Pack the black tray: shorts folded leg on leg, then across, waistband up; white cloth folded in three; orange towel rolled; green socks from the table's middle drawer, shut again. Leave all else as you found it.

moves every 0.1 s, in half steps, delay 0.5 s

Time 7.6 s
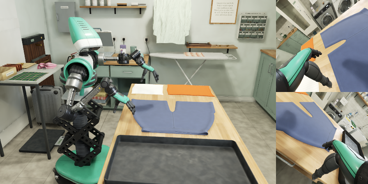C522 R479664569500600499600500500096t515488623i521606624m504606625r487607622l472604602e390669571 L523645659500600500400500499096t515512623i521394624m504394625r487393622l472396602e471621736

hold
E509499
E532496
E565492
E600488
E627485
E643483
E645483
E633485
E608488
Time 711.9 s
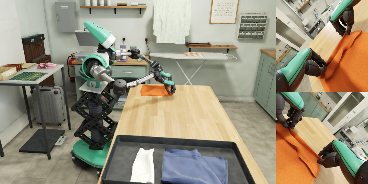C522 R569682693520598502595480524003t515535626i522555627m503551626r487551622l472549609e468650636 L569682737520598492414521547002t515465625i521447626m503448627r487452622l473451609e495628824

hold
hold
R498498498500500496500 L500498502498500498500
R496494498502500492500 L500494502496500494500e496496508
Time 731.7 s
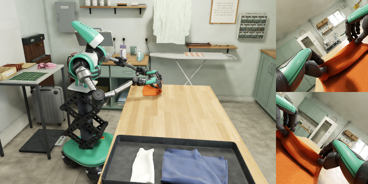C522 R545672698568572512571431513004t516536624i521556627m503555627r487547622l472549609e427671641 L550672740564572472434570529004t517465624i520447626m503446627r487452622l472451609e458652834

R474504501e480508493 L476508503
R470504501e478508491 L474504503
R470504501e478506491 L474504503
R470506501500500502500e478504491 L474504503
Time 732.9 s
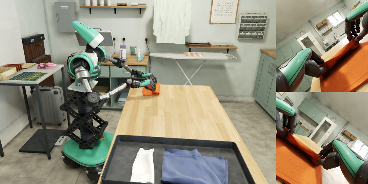C522 R532677698569571512570430512005t516536624i521556627m503555627r487547622l472549609e416675637 L538678741564571472435570529004t517465624i520447626m503446627r487452622l472451609e453655838

hold
hold
hold
R498498498498498508500t501515495i499489496m501494497r500502500l500503500 L496496502504500508500t500483494i500510496m502507496r500498500l500498500
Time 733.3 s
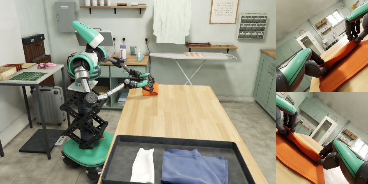C522 R527678699567573511572432513005t516536624i521556627m503555627r487547622l472549609e413675636 L533679741562573472433568530004t517465624i520447626m503446627r487452622l472451609e452655840

R494496498497498518500t500503498i500501498m501504498r500507500l498511501 L494494502506500516500t499496498i501498499m501496498r500493500l498490501
R494494498495498522500t499489500i500514499m501516499r498526502l499524501 L492492502509502520500t498510499i500486500m501485498r499474502l499478501
R494494500495498522500t499484500i500515500m501513499r499525500l500523500 L492496502511502522500t498516500i499483500m500479500r499475500l500480500
R494494502495498524500t499482500i500516499m500514499r501518500 L492496502511502522500t498517501i499483499m500483499r500481500l501486499
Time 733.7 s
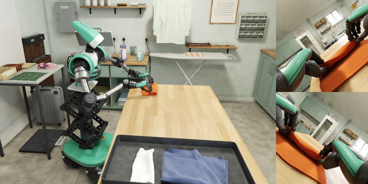C522 R525679699566574512573433512005t516536624i521556627m503555627r487547622l472549609e412675635 L531679741561574473433567531004t517465624i520447626m503446627r487452622l472451609e451655840

R494494502495498524500t500491500i500508499r501507498l502507499 L492494500511502524500t499509500m500493499r501494498l502492499
R494494502495498524500i500503499m500505500r501502499l501503499 L492494500511502524500t500502500i500496499l501494499e520466495
R494494502497498524500 L494494498511502524500
R494494502497498526500t500501500 L494496500511502522500m500501500
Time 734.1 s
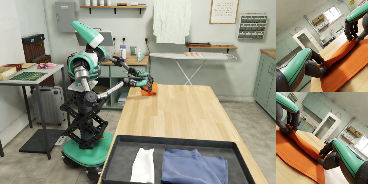C522 R524679699559580511579440514011t516534624i521560626m504560626r487557623l470560611e415671633 L530679741555580475427560533011t517466624i521442626m504440626r487443623l470441611e453652841

R494496502495498524500 L494496500511502522500
R492496504495498522500 L494496500511502520500
R494498504495498520500e526480505 L494496500511502520500
R494496502497498520500 L494498500509502518500
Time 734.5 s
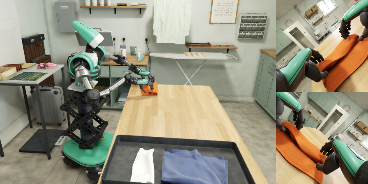C522 R522679699543590508588456518041t515518624i521575625m504574625r487575621l473576609e422666632 L528679742539590482419543539041t515481624i521426625m504425625r487425621l472424609e457644840

R496496502497498520500 L494498500509502518500
R494498502497498520500 L494498500509502518500
R494498502495498518500 L494498500509502518500
hold
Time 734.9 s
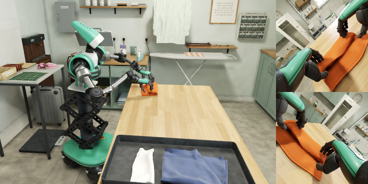C522 R520678699527596506594472520040t515519624i521575625m504575625r488575621l472577609e427662634 L526678742525596488414528542040t515481624i521426625m504425625r488425621l472423609e460641837

R498498502498500504500 L498498500502500504500
hold
R500500500
L500500500
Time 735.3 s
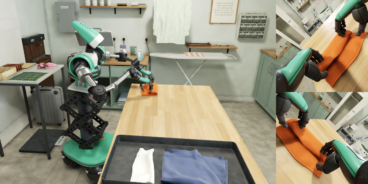C522 R519678700515599504596484522040t515519624i521575625m504575625r488575621l472577609e431660635 L524678743514599493412516545040t515481624i521426625m504425625r488425621l472423609e462639835

R502494500t500495500i500505500m500505500r500505500l500505500 L502494500t500505500i500495500m500495500r500495500l500495500
R504480502500500502500 L502482498502500502500
R508470504500500504500 L506472498502500504500
R514468506500500508500 L512468496502500506500
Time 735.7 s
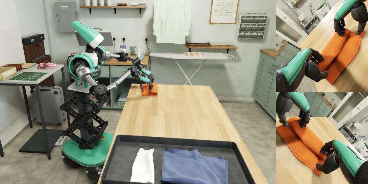C522 R518678700510599502597490522040t515519624i521575625m504575625r488575621l472577609e433659636 L524678743509599495411511545040t515481624i521426625m504425625r488425621l472423609e463638834

R526478503500500512500 L520476493502500512500
R538488503502500516500 L526488491503500518500
R550496501505498520500 L536498493501500520500
R558498500505498520500 L542500491501502520500
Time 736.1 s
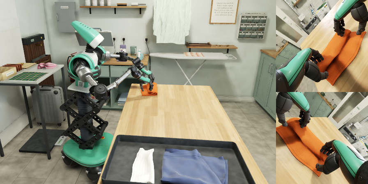C522 R519676700509600502597490522049t515515624i521579625m504579625r488579621l472581609e435658637 L524676743509600496411509545048t515485624i521421625m504421625r487421621l472418609e464637833

R558498500505500520500 L544500491501502520500
R554500498505500520500 L540500493501502520500
R542504497503500518500 L532502495501500518500
R530506497502500514500 L522508495500500516500e513490468
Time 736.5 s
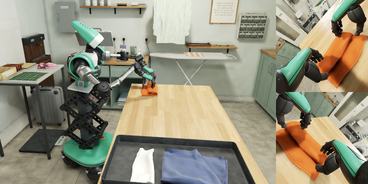C522 R523672700502600503597498522050t515515624i521579625m504580625r488580621l472581609e440655641 L527672742501600497411502545050t515485624i521421625m504420625r487420621l472418609e467635829

R516520498502500512500 L514520498500500514500
R510536498502500510500 L510536500500500510500
R506544500500500508500 L506544500500500508500
R504538500 L504538500500498506500
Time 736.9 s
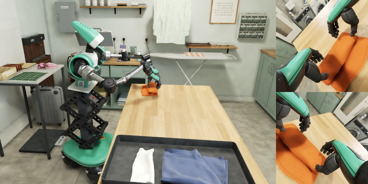C522 R536672700485599507596513523050t515515624i521579625m504580625r488580621l472582609e451649653 L536672740484599498412487547050t515485624i521421625m504420625r487420621l472418609e472634818

R502524500500500502500 L502524500
R500510500 L500510500
hold
hold
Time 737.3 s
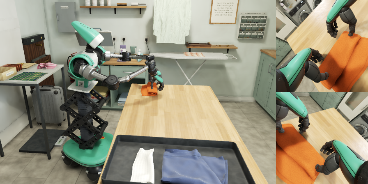C522 R539678700476597508595522524050t515515624i521579625m504580625r488580621l472582609e454648657 L539678739475597498414479547050t515486624i521421625m504420625r487420621l472418609e473635814

L500502500
Rt500504500i500498500m500497500r500497500l500496500 Lt500496500i500503500m500502500r500503500l500504500
R498500498t500506500i500495500m500495500r500495500l500494500 L498502500t500494500i500505500m500505500r500505500l500506500
R496502498m500495500l500494500 L496502502l500506500
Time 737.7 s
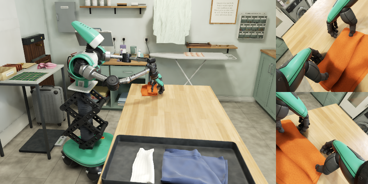C522 R539682700474596508594523524050t515514624i521579625m504580625r488580621l472582609e454649658 L539682739473596498414477546051t515486624i521421625m504420625r487420621l472418609e473636813

R494502498t500504500i500496500m500495500r500495500l500494500 L494502504t500495500i500505500m500505500r500505500l500506500
R494500498t500503500i500496500m500495500r500495500l500494500 L494502504t500496500i500505500m500505500r500505500l500506500
R492500498500500498500t500503500i500496500m500495500r500495500l500495500 L494504504500500498500t500496500i500505500m500505500r500505500l500506500
R492500498t500503500i500496500m500495500r500495500l500495500 L492504502t500496500i500505500m500505500r500505500l500505500
R492502498500500498500t500503500i500496500m500495500r500495500l500495500 L492502502500502498500t500496500i500505500m500505500r500505500l500505500
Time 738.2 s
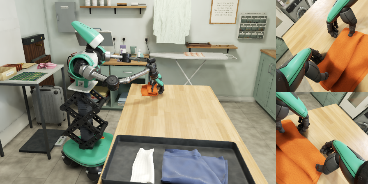C522 R539682700474596508594523524043t515518624i521576625m504576625r488576621l472577609e453649658 L539682739473596498414477546044t515483624i521424625m504424625r488424621l472423609e473637813

R494502498500500498500t500503500i500496500m500495500r500495500l500495500 L492502504500500498500t500496500i500505500m500505500r500505500l500505500
R494500498498500492500t500503500i500496500m500495500r500495500l500495500 L492504504500500492500t501496500i500505500m500505500r500505500l500505500
R492498498498500484500t500503500i500496500m500495500r500495500l500495500 L492502504498500484500t500496500i500506500m500505500r500505500l500505500
R490498498497500480500t500504500i500496500m500495500r500495500l500495500 L490502504497500480500t500496500i500506500m500505500r500505500l501505500
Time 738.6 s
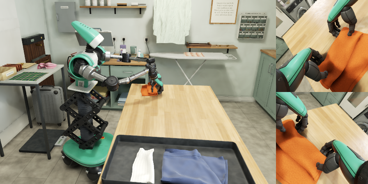C522 R538682700475597508594522524034t515522624i521572625m504570625r488570621l472570609e452650656 L538682740474597498414478546035t515479624i521429625m504430625r488430621l472430609e473637815

R490500498497500480500t499504500i500496500m500495500r500495500l500495500 L488502506497500480500t500495500i500506500m500505500r500505500l501505500
R490500498497500482500t499504500i500495500m500494500r500495500l500495500e477512471 L490502504497500480500t500495500i500507499m500505500r500505500l500505500
R490502498497500480500t499505500i500495500m500494499r500495500l500495500e475510471 L490504504497500480500t500495500i500508499m500506499r500505500l500504500
R490500496497500476500t499505500i500494500m500493499r500495500l500495500 L490504504497500474500t500495500i500508499m500506499r500505500l500505500
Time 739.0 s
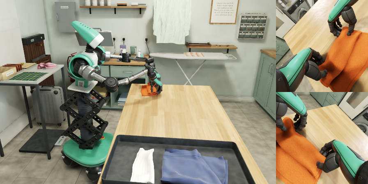C522 R537682699479597507595519524026t515525624i521568625m504564625r488564621l472564609e450652653 L537682740478597498413481546025t515475624i521435626m504435625r488436621l472436609e471637818

R490500498497500470500t499506500i500494500m500494500r500495500l501495500 L490502504497500470500t500494500i500508499m500507499r500505500l500505500
R490502498497500466500t499507499i500493499m500494499r500495500l501495500 L490502506495500466500t500493500i500503499r500505500l500505500
R492500498495500468500t499502499i499492499m500493499r500495500l500495500 L490504506495500468500t500497499m500507499r500505500l500505500
R496502498497500480500i499491499m500492498r500494500l500497500 L494504504497500478500t500498499m500507499r500505500
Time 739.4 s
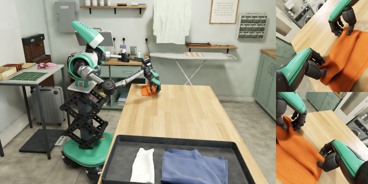C522 R535681699491599506597507524020t516528624i521565626m504561626r488559622l472558609e446655649 L536681741490599496412493547017t515471624i521439626m504439626r488441622l473442609e469638823

R500502498m500492498 L498506502m501508499r500505500
R502504496500500498500t498502500i500491499m500492499 Lt500494499i499506498m501503498r500502500l500499500
Ri500491498m500494498 Lt501488497i499508497m501503497
Rt498503500i500494499m500496498 Lt501483496i499511497m500505497
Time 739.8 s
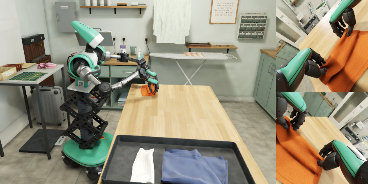C522 R534681699514599503596485524012t517531625i522560626m504556627r487553622l473551609e438659642 L534680741513599493413515547011t515468625i522441627m504444626r487448622l472448609e464640831

Rt498510498i499493498m501494497 Lt501484495m500506497
Rt499515496i499491497m501493497
Rt499518495i499489496m501492496 Lt501485495i499511496m501508496r500502499l501501500
R500502498500500496500 L500504504498500496500
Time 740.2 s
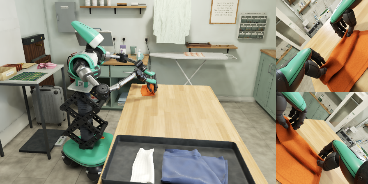C522 R534680699521598503595479524008t517529625i521554627m504551628r487548622l472549609e437660641 L534680741520598493414521547010t515468625i521441626m504446627r487452622l472450609e464641832

R498500498502502492500 L498502506496498492500e492498512
R494498496504502488500 L496500506494498488500m500507497
R494496496504502484500 L496498504494498486500
R494496496503502482500 L494498504492498486500
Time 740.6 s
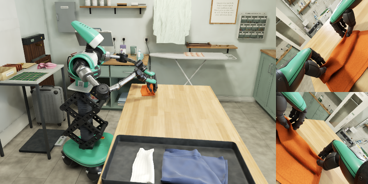C522 R534680699521598503595479524005t517531625i521552626m504550627r487548622l472549609e437660641 L534680741520598492414521547008t515466625i521442627m504445627r487451622l472450609e464641832

R494494498503502482500 L494496504492496484500
R494494498505502482500 L494494504492496484500
R494494498505502482500 L494494504492498484500
R494494498503502482500 L494494504492498484500
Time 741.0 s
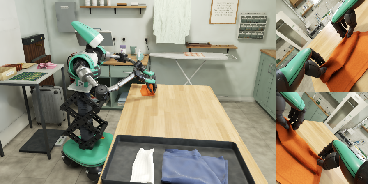C522 R533679699528596505593472523005t517531625i522553626m503550627r487548622l472549609e433662639 L533679742527596489416529545007t515466624i521442626m504445627r487451622l473450609e462641835

R494494498503502482500 L494494504492498484500
R494494500506502484500 L494494502492498484500
R494494498506502484500 L494494502492498484500
R494494498503504482500 L494494502492498484500
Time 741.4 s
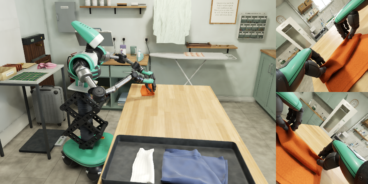C522 R532678699540591507589459520005t517531625i522553626m503550627r487548622l472549609e428665637 L532678742537592484419540542007t515465624i520442626m503445627r487452622l473450609e459644838

R492494500503502482500 L494494502491498482500
R492494502503502482500 L494494502491498482500
R494494500505502482500 L494494502490498484500
R494494500505502482500e478516501 L494494502490498484500
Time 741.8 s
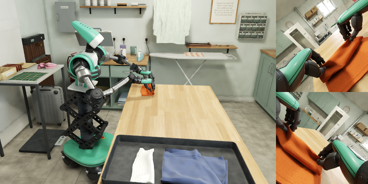C522 R531677699550586509584449518005t517532625i522553626m503550627r487548622l472549609e424668636 L532677742547586479423551538007t515465624i520442626m503445627r487452622l473450609e456647840

R494494500504502484500 L494494500492498486500e490512504
R494496500504502488500 L494496500494498488500
R496496500502500492500 L496496500496498492500
R498498500502500496500
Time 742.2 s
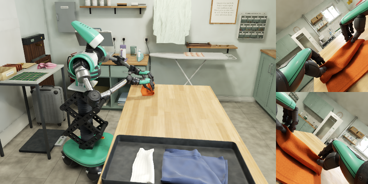C522 R530675699560580510578439515005t517532625i522553626m503550627r487548622l472549609e420671636 L531675742556579476428561534007t515465624i520442626m503445627r487452622l473450609e453650841

L500498500500500498500
hold
hold
R496506500500500498500 L496506500
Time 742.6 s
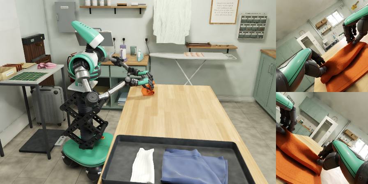C522 R529674700568573512571431513005t517532625i522553626m503550627r487548622l472549609e416674637 L530674742563572472434569530006t515465624i520442626m503445627r487452622l473450609e451653842

R494512500500500496500 L494510500498500498500
R488516500500500494500 L488512500498500494500
R486512500500500494500 L486510500498500494500
R480508501502500496500 L482508503498500496500
R478502501 L480504503498500498500
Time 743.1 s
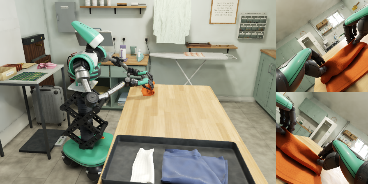C522 R529674699568572512571431512005t517532625i522553626m503550627r487548622l472549609e415675637 L530674742564572472435570530006t515465624i520442626m503445627r487452622l473450609e450654842

R476500501500500498500 L478502505498500498500
R476500501 L478500503
R476502503 L478500503
R476502501 L478500503
